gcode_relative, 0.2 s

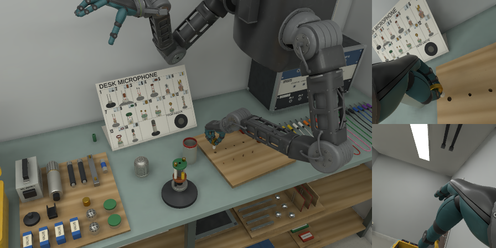R 582 -62 629, 76 30 -57, 61 -7 79, 96, tips 15 -12 123, 21 106 124, 4 106 125, -13 107 122. L 173 -24 82, 2 -5 -100, -35 94 -5, 5, tips 15 -36 124, 24 -56 125, 6 -57 125, -10 -42 56. Base. Camera 734 885 1009, -33 -71 -62, -91 41 2

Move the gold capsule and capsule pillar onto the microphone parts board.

T2 G91 G1 X-0.7 Y-0.4 Z-3.7 A0.0 B0.0 C0.0 S0.0
